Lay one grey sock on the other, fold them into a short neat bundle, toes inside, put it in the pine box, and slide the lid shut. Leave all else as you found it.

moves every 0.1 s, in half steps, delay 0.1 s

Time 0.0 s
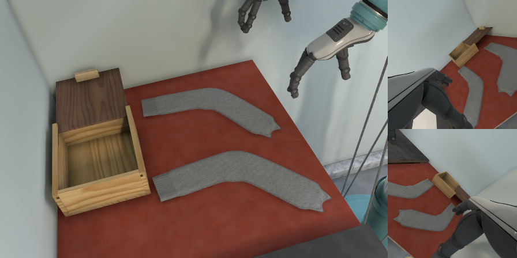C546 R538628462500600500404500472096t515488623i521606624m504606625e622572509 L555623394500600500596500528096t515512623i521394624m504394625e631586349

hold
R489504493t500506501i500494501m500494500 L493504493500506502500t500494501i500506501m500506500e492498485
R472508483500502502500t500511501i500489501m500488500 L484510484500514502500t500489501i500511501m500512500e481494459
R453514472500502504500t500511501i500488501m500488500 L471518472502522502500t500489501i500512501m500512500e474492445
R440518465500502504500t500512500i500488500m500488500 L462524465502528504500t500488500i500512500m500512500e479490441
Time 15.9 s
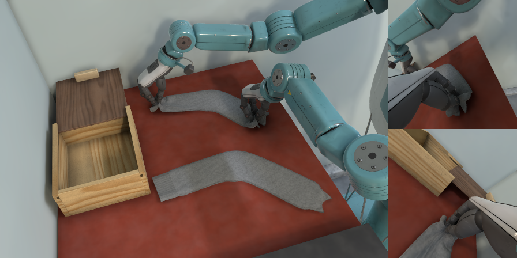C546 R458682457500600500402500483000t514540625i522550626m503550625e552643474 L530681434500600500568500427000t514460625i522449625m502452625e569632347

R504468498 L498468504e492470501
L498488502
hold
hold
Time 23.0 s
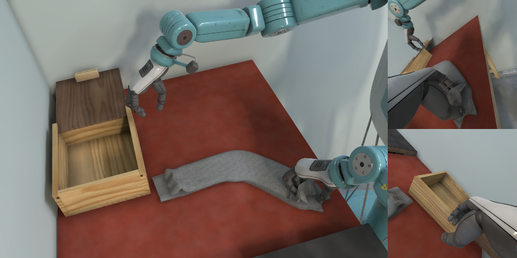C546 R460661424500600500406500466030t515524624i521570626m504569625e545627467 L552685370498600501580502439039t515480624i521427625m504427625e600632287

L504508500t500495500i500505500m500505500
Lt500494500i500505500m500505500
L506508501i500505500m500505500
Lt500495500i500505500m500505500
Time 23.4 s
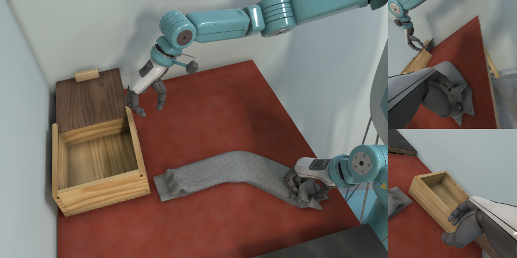C546 R460661424500600500406500466030t515524624i521570626m504569625e544627467 L552685371498600501580502439028t516475625i521431625m504432625e600633288

Lt500495500i500505500m500505500
L504508500t500495500i500505500m500505500
Lt499495500i500506500m500505500
L504510500t499494500i500505500m500505500
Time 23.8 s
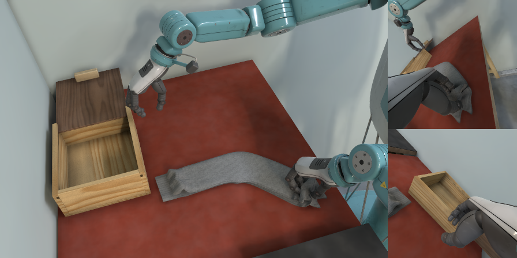C546 R460661424500600500406500466030t515524624i521570626m504569625e544627467 L553685371499600501580502439017t516469625i521437625m504437625e599633288

L506508501t500494500i500506500m500505500
Lt500494499i500506499m500505500
Lt500493499i500506500m500505500
L504510500i500506500m500505500
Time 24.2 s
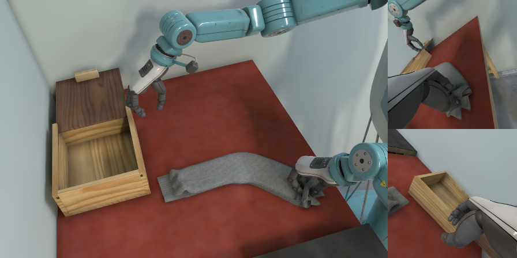C546 R460661424500600500406500466030t515524624i521570626m504569625e544627467 L553685372499600501580501439006t515464625i521442625m504443625e599633288

Lt500494500i500502500m500505500
L506508501t501498499i500500499m500505500
Lm500506500
Lm500506500
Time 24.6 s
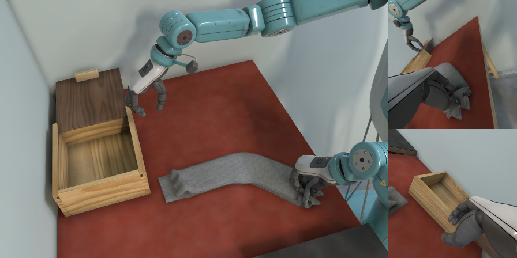C546 R460661424500600500406500466030t515524624i521570626m504569625e544627467 L553685372499600501580501440003t515464625i521444626m504447626e599633288

Lt501488497i500506498m501502498
Lt502476492i499513495m501505496
Lt504465484i499520491m501508494
L502508498t504464482i499522490m501510494
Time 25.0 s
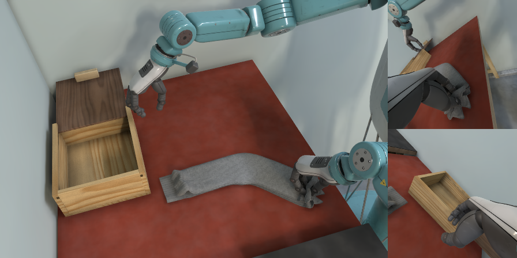C546 R460661424500600500406500466030t515524624i521570626m504569625e544627467 L553685372499600500580501439001t515462625i520444625m504448625e599633288

hold
hold
hold
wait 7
L489486505496500496500
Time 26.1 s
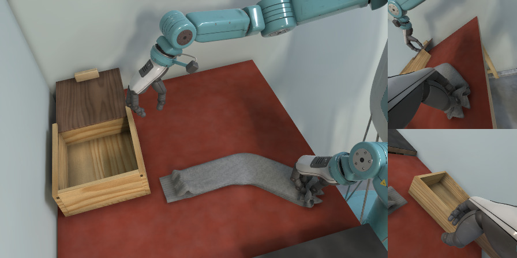C546 R460661424500600500406500466030t515524624i521570626m504569625e544627467 L554685372499600501580501439000t515461625i520444625m506448625e599633288

L478464514495500491500
L465450522493496489500
L459448525491492487500
L454450529490486485500
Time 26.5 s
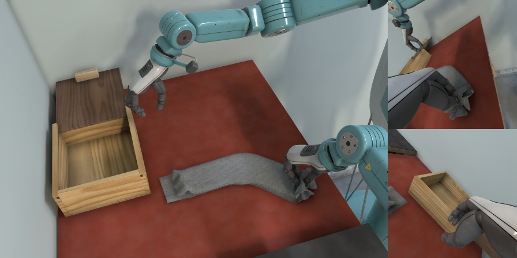C546 R460661424500600500406500466030t515524624i521570626m504569625e544627467 L549678375505600497580494441000t515461625i520444625m506448625e592630292

L450456530490482485500
L446464532488480483500
L440470531488478481500
L436482527488478481500
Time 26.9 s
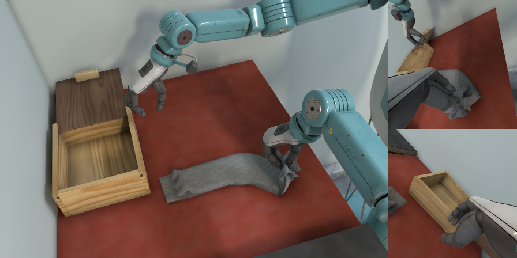C546 R460661424500600500406500466030t515524624i521570626m504569625e544627467 L538669381519598490586479453000t515461625i520445625m506448625e579624305

L435496525490478481500
L435510521492478479500
L435522521492478479500
L438532517492480481500
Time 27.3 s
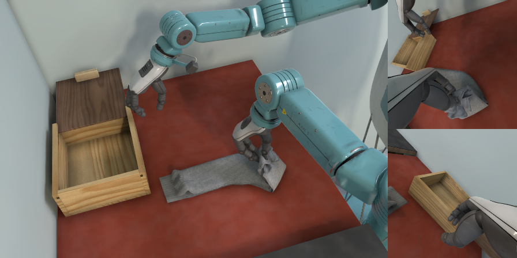C546 R460661424500600500406500466030t515524624i521570626m504569625e544627467 L525669386536592488587462469000t515461625i520445625m506448625e570620321

L442540513494482485500
L450540510495484487500
L461534508497486490500e492492568
L471520505t503475489i500514494m499505497e495488546
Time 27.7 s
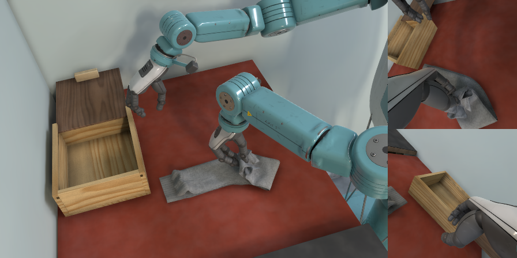C546 R460661424500600500406500466030t515524624i521570626m504569625e544627467 L515676390549587490585450481000t515461625i520445625m506448625e566620339

L480506502t501496497i501499499m499493500
L488500503t500511499i501489500m498487500
L488500503t500514500i501488500m499485501
L488500503t500516500i501488500
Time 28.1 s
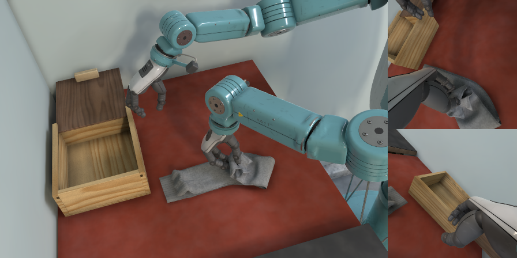C546 R460661424500600500406500466030t515524624i521570626m504569625e544627467 L511678390550586491585449483010t515465624i521439625m504439625e565618346

L488500503t500507500i500495500m500495500
Lt500501500i500499500m500499500
Lm500501500
hold
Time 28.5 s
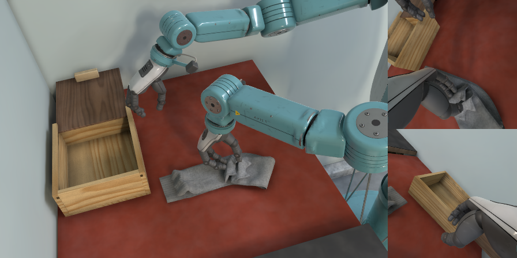C546 R460661424500600500406500466030t515524624i521570626m504569625e544627467 L509678391550586491585449483027t515474624i521432625m504432625e565618350

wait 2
L484484502501500508500
L471466503500500514500
L483452488502500520500
L505448470503500523500
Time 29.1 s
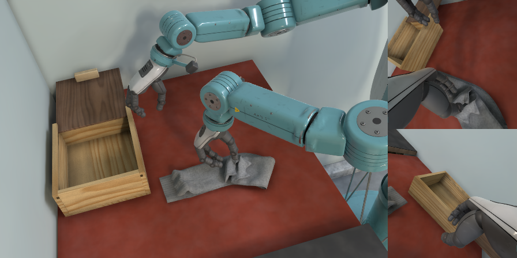C546 R460661424500600500406500466030t515524624i521570626m504569625e544627467 L506674391545589491587454483026t515474624i521432625m504433625e565616350

L519446456505500523500t500503500i500497500m500496500
L533446443507502525500t500509500i500491500m500491500
R502500498 L548450429507504525500t500514500i500486500m500486500e536486363
R509504477500502500500 L562462419505506523500t500514500i500487500m500486500e550490367
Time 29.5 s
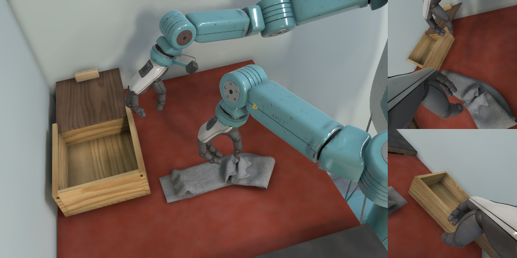C546 R460661424500600500406500466030t515524624i521570626m504569625e544627467 L508663383529596494594471482033t515477624i521429625m504429625e567614327

R518508452 L566476415504508519500e562498378
R528510429 L566484413504508515500e571502387
R534512415502502500500 L566486413504508515500m500499500e580502397
R537516406 L566488415504508515500e589502406
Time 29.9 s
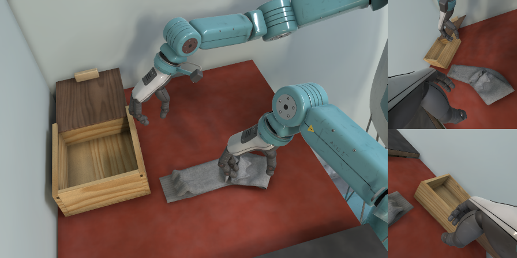C546 R463663415500600500406500467030t515524624i521570626m504569625e545628463 L521657365513599497596487476059t515490624i521416625m504416625e579613300

R540514402500502500500 L562488421504508515500
R539516404498504500500 L550490435503506510500
R537518406 L538494454501504506500
R527534421500502502500 L519496474502502504500
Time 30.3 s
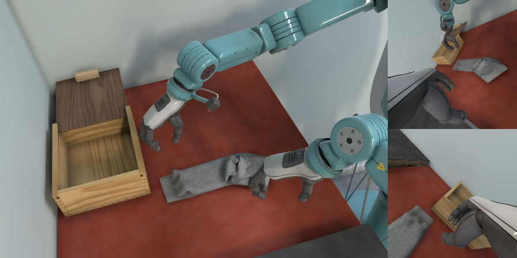C546 R472666395500600500405500469030t515524624i521570626m504569625e547630452 L533655349502600499596498471060t515491624i521416625m504416625e598613283

R517552438e511502453
R504558464e507498471
R495550487e504498484
R496530500e500500496
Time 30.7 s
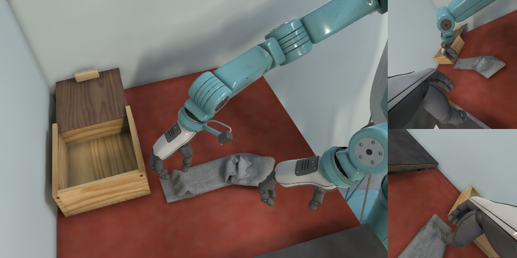C546 R476675382500600501405500470030t515524624i521570626m504569625e549630442 L535654345500600500596500471060t515491624i521416625m504416625e603613280

hold
hold
hold
hold
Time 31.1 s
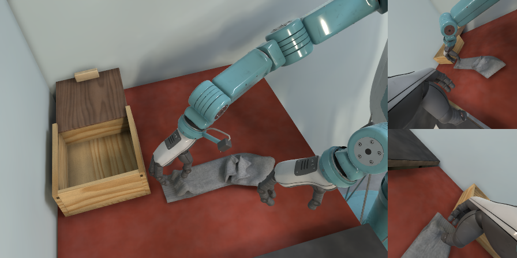C546 R475679381499600500405500470030t515524624i521570626m504569625e549630441 L535654345500600500596500471060t515491624i521416625m504416625e603613280

R498508500
R496520500500502498500
R496530500
R494532497
R496528500
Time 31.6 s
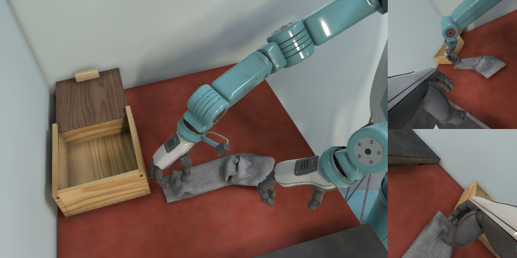C546 R475683381500600500404501471030t515524624i521570626m504569625e550630439 L535654345500600500596500471060t515491624i521416625m504416625e603613280

R498516500
R500512500t500501500
hold
R502510502t500504500i500494500m500496500
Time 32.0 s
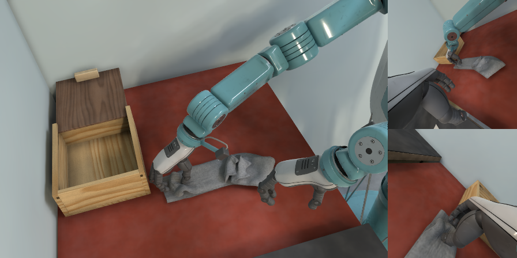C546 R474685381500600500404500471031t515523624i521569626m504569625e551630437 L536654346500600500596500471060t515491624i521416625m504416625e603613280

R504510504
R504510504t501504500i500494500m500495500
R506510505t501505500i500494500m500495500
R506510505i500494500
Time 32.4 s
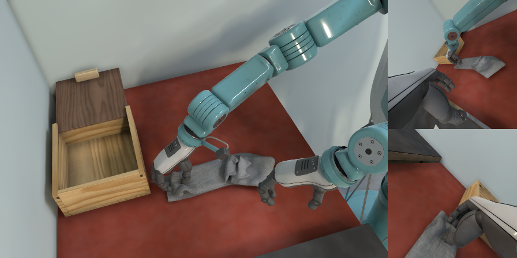C546 R475685381500600500404500471024t515526624i521564626m504565625e551631438 L536654346500600500596500471060t515491624i521416625m504416625e603613280

R506510503t500504500i500494499m500495500
R506510503t500504500i500493499m500495500
R507510505t500504500i500494500m500495500
R507510505t501504500m500495500
